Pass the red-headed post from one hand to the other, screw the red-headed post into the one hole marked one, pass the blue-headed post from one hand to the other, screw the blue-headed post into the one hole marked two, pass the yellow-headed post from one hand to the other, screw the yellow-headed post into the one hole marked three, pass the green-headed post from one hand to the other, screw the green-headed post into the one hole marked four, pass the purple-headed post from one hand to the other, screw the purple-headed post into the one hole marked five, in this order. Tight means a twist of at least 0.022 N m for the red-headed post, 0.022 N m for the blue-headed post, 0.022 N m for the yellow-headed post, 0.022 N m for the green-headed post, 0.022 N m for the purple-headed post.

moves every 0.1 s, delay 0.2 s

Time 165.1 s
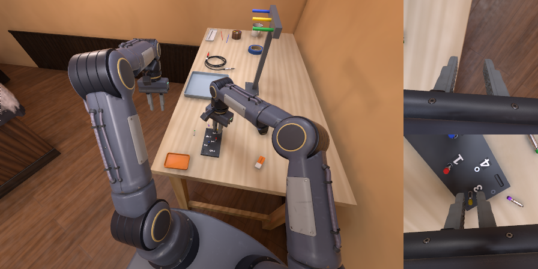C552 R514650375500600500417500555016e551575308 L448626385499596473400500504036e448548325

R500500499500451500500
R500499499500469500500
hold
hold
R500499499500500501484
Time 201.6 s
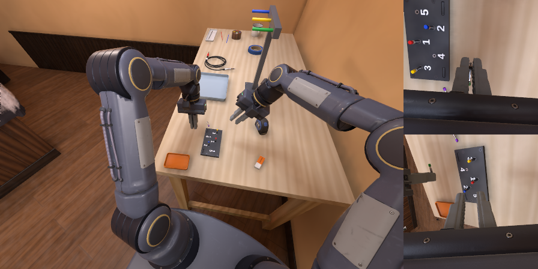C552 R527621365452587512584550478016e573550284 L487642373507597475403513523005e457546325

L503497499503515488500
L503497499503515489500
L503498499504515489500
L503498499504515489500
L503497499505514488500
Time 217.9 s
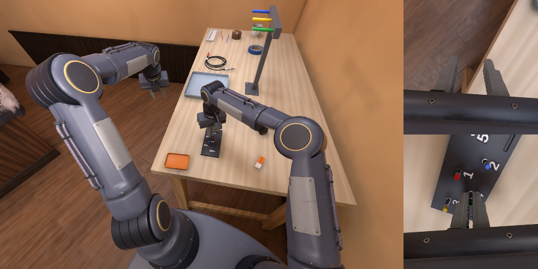C552 R506650370500600500404500471005e552577308 L446626408495597525598500522036e433548319

R500499499500551500500
R500499499500554500500
R500499499500554500500
R500499499500553500500
R500499499500554499500
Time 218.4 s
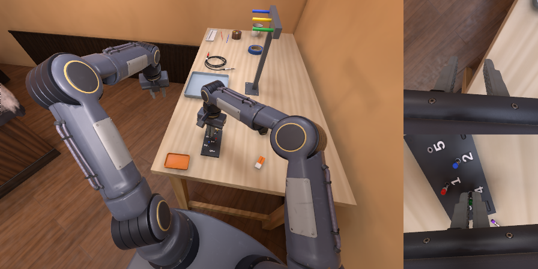C552 R506650370500600500414500551005e549574307 L446626408495597525598500521036e433548319

R500499499500555499500
R500499499501554500500e495497498
R500499499501553500500
R500499499500554500500
R500499499500554500500
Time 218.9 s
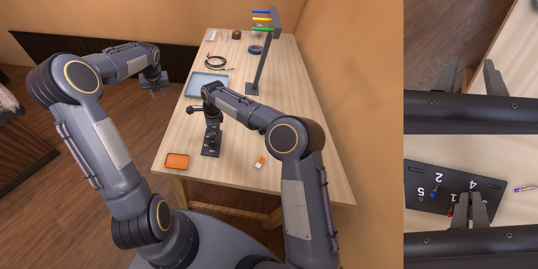C552 R506650370500600500497500600005e545572305 L446626408495597525598500522036e433548319

R500499499500553500500
R500499499501554500500
R500499499501553500500
R500499499500555500500
R500499499500555500500
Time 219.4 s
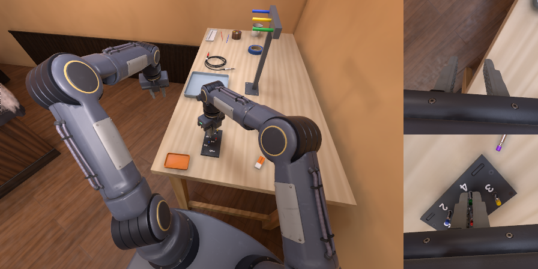C552 R506650370500600500583500556005e541569304 L446626408495597525598500522036e432548319

R500499499501554500500
R500499499501554500500
R501499499500553500500
R501499499500554500500
R501499499501553500500
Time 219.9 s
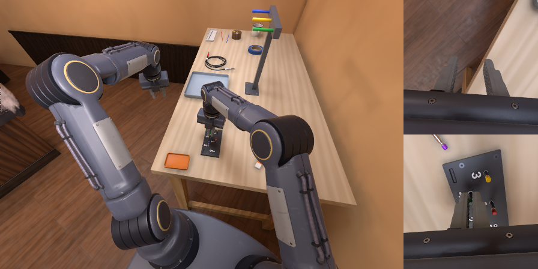C552 R506650370500600500591500458005e535567301 L446626408495597525598500522036e433548319

R501499499501553500500
R501499499500554500500
R501499499500554500500
R501499499500554500500
R501499499500554499500
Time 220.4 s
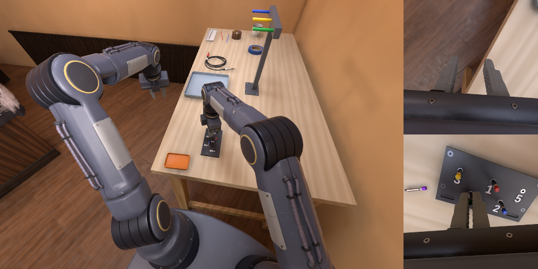C552 R506650370500600500514500401005e529567299 L446626408495597525598500521036e433548319

R501499499500554499500
R501499499501555499500
R501499499501550500511
R501499499500530500500
R501499499500511500500
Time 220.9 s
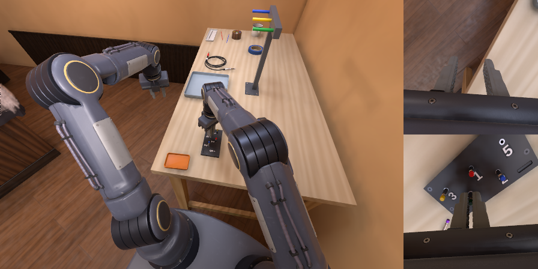C552 R506650370500600500423500436005e523568297 L446626408495597525598500521036e433548319

hold
hold
hold
hold
R500499499500477500500
R500499499500454500500
